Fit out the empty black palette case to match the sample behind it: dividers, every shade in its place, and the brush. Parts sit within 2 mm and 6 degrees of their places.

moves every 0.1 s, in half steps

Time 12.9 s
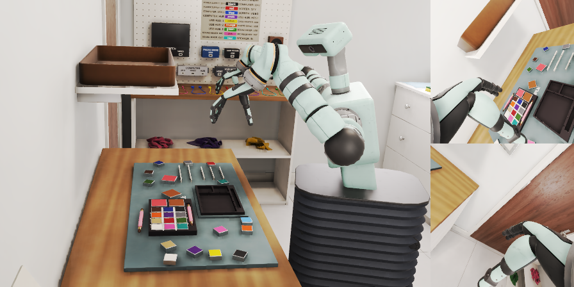C518 R518597751500600500401500516081t513490603i518589604m503590605e607577773 L518575553500600500599500484081t513510603i518411604m503410605e584575507

R502498500 L502498500
B500502505
B502506519
B503511536
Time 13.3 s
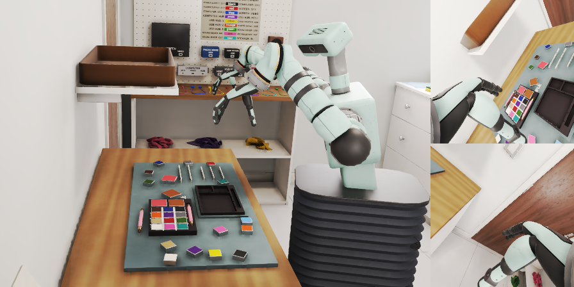C518 R513598746500600499401500512081t513490603i518589604m503590605e603577771 L521575548500600500599500488081t513510603i518411604m503410605e587575505

L500500492 B504516550
B505520559
B505521563
B505520561
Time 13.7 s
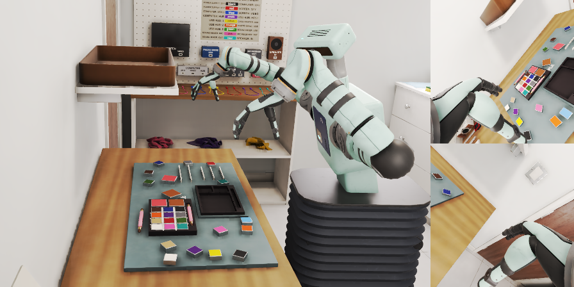C518 R492597713500600500400500494081t513490603i518589604m503590605e577577756 L536576519500600500600500506081t513510603i518411604m503410605e607575491

B504517553
B503513540
R504498507 B502507524
hold
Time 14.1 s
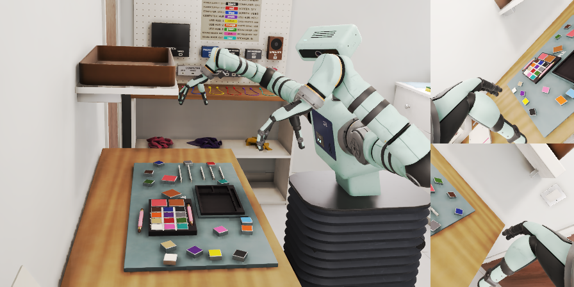C518 R483597693500600501401500484081t513490603i518589604m503590605e561577743 L547576505500600501599500516081t513510603i518411604m503410605e623575484

hold
hold
hold
hold
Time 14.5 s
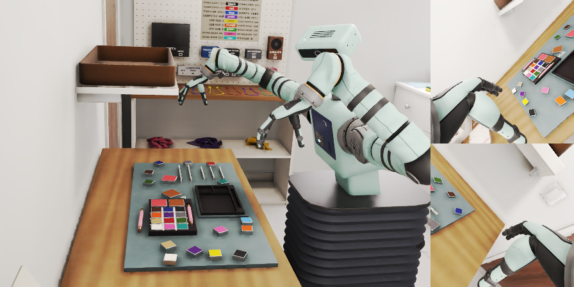C518 R483597694500600500401500484081t513490603i518589604m503590605e560577743 L546575507500600500599500516081t513510603i518411604m503410605e623575484

hold
hold
hold
R501514485t500502501i500498501m500498500
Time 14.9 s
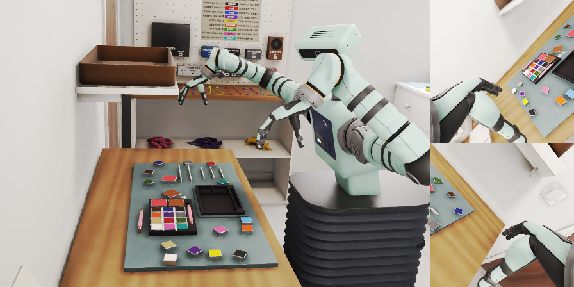C518 R483598694500600500401500484081t513490603i518589604m503590605e560577743 L546575506500600500599500516081t513510603i518411604m503410605e623575484

R501532467t500507501i500493501m500492500
R498552445t500511501i500489501m500488500
R496568425t500513500i500488500m500488500
R496572415t500512500i500489500m500488500
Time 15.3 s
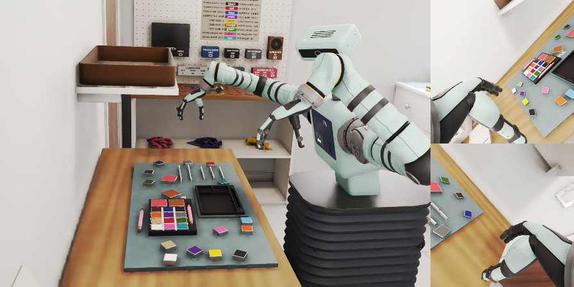C518 R482611680501600500401501484061t513503605i518576605m503577605e553585739 L546575506500600500599500516081t513510603i518411604m503410605e623575484

R495570413t500512500i500489500m500488500
R497568411t500513500i500488500m500488500
R496564409t500513500i500489500m500488500
R496558405t500511500i500488500m500488500e448562431
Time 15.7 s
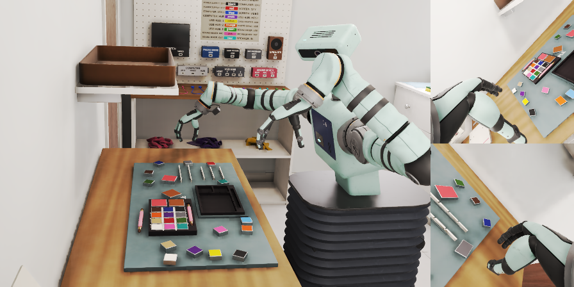C518 R480626660501600500401501484031t513518605i518561606m503561605e541597729 L546575506500600500599500516081t513510603i518411604m503410605e623575484

R495554403t500505500i500494500m500495500e450560423
R496544398t500503500i500495500m500496500
R494530397i500497499
R496522407t500503499i500496499m500497499
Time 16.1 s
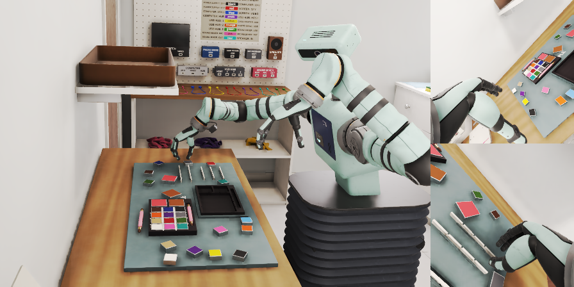C518 R478636637501600501401501484021t513522605i518555605m503556605e531607711 L546575506500600500599500516081t513510603i518411604m503410605e623575484

R498520423t500501500i500499500m500499500
R498514445498502502500t500503499i500498500m500499500
R499510466t500501500i500502500
R499504486
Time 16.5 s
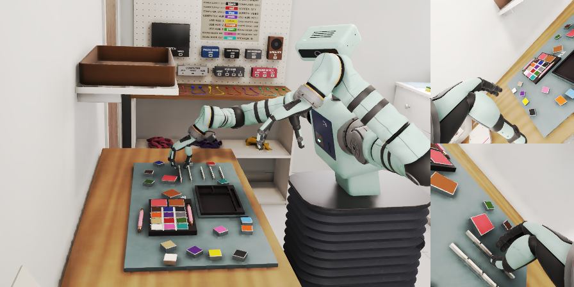C518 R478639626500600500401500485018t513524604i518554605m503555605e526611699 L546575506500600500599500516081t513510603i518411604m503410605e623575484

hold
Rm500501500
hold
R502498502
hold
R503496503
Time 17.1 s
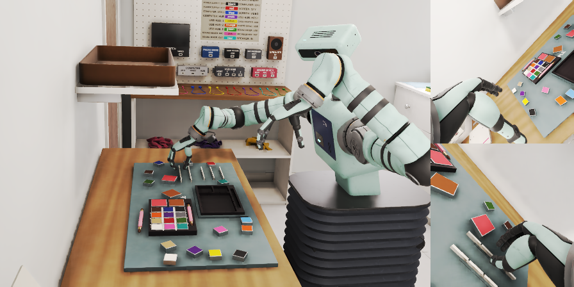C518 R478639625500600500401500485019t513524604i518555605m503555605e526611698 L546575506500600500599500516081t513510603i518411604m503410605e623575484

R505494503
hold
hold
hold
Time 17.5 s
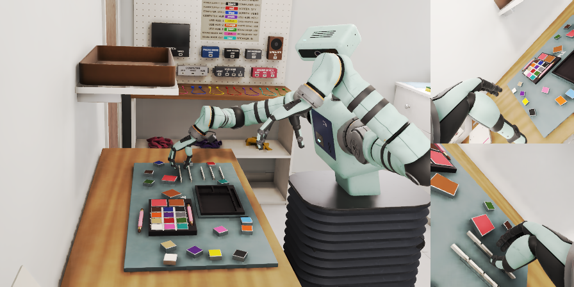C518 R478639626500600500401500485019t513524604i518555605m503556605e526611699 L546575506500600500599500516081t513510603i518411604m503410605e623575484

R500514502t500504500i500496500m500495500
R498528500502498498500
R498522500t500504500i500496500m500495500
R500510502500500500500t500504500i500496500m500495500
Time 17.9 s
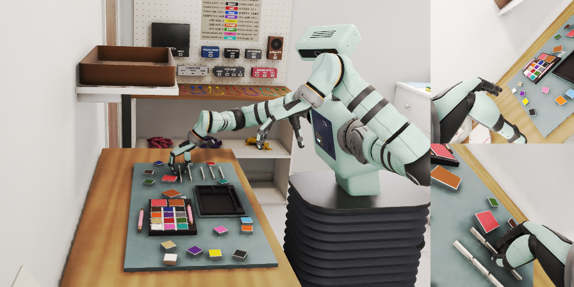C518 R477644625501600501401501484010t513528604i518551605m503550605e527613698 L546575506500600500599500516081t513510603i518411604m503410605e623575484

Ri500496500m500495500
Rt500504500i500496500m500495500
Rt500504500i500496500m500495500
Rt500504500i500496500m500500499
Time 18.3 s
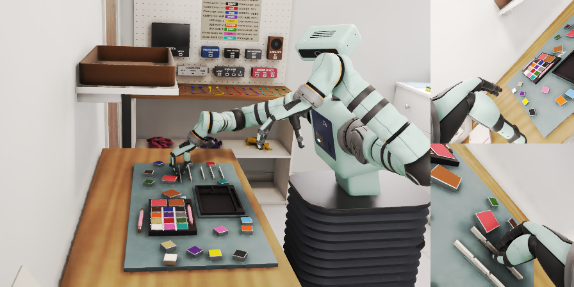C518 R477644625501600501401501484002t513532604i518547605m503546606e527613698 L546575506500600500599500516081t513510603i518411604m503410605e623575484

Rt500504500i500495500m500500499
Rt500501500i500498500m500498499
Ri500500499m500497500
R502496502
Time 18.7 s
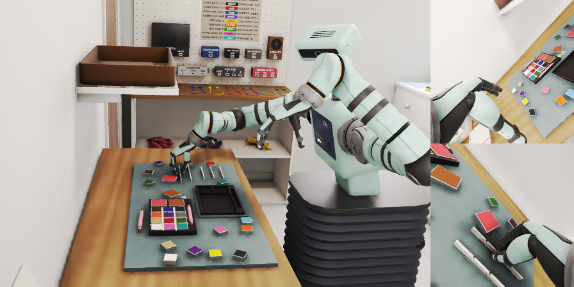C518 R477644625501600501401501484001t513532605i518546605m503545606e527613698 L546575506500600500599500516081t513510603i518411604m503410605e623575484

R502480502t500501499
R504464499
R510460488500500498500
R518464469501500496500
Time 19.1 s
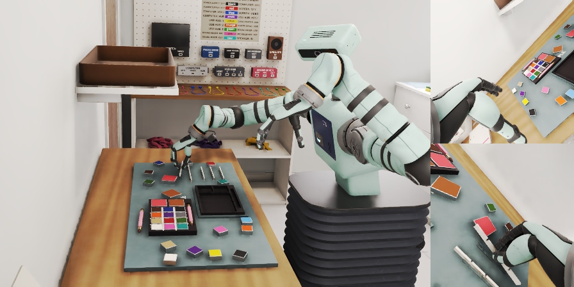C518 R479637623502600501401502484001t513532604i518546605m503544606e526610697 L546575506500600500599500516081t513510603i518411604m503410605e623575484

R530470440501500494500
R541478417502500489500
R547486404501500487500
R548492401501500487500
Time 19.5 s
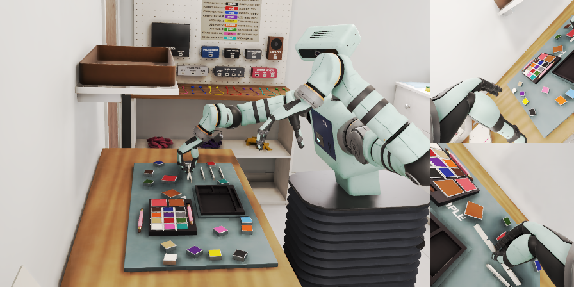C518 R488634604510599502402510484001t513532604i518546605m503544606e521606681 L546575506500600500599500516081t513510603i518411604m503410605e623575484

R550496401501500487500
R552496401501500487500
R551496403501500487500
R549498405501500487500
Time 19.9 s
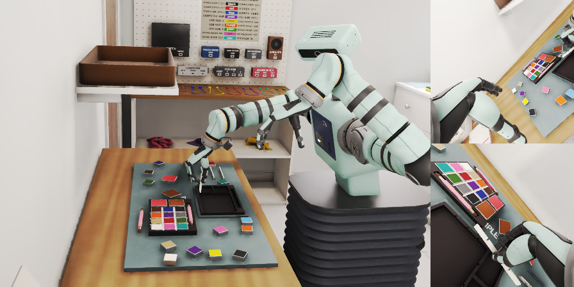C518 R498634582520598504403520485001t513532604i518546605m503544606e521602660 L546575506500600500599500516081t513510603i518411604m503410605e623575484

R543502417500500490500
R536506431498500492500
R526508451499500494500
R518506469
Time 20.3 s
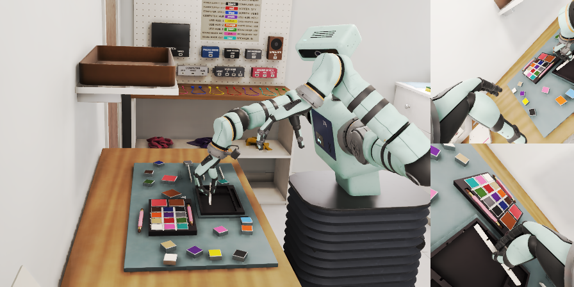C518 R505636567526596505405526485001t513532604i518546605m503544606e526599644 L546575506500600500599500516081t513510603i518411604m503410605e623575484

R510502488
hold
R502498502
hold
R503496503498498500500
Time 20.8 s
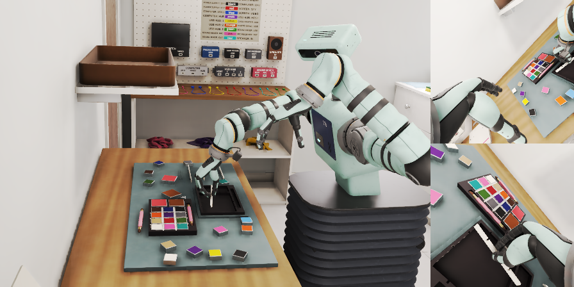C518 R506637566526597504405526485001t513532604i518546605m503544606e527600642 L546575506500600500599500516081t513510603i518411604m503410605e623575484

R505500503497492505500e503516505
R507506503496486511500
R507510503495482515500
R507510503495482513500
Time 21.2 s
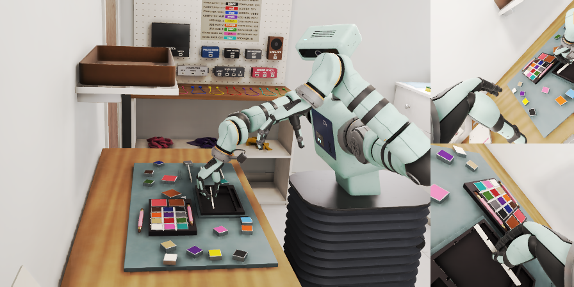C518 R507638566518598504405518475001t513532604i518546605m503544606e527603645 L546575506500600500599500516081t513510603i518411604m503410605e623574484

R505508503495490507500
R502504502498496502500
R500502502500496500500
R498500502500496500500
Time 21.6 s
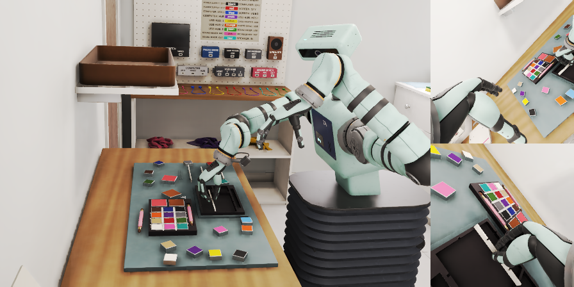C518 R507640566515599503406515469001t513532604i518546605m503544606e526605646 L546575506500600500599500516081t513510603i518411604m503410605e623574484

R499500506500496500500
R501500506502498502500
hold
R503498503502502502500
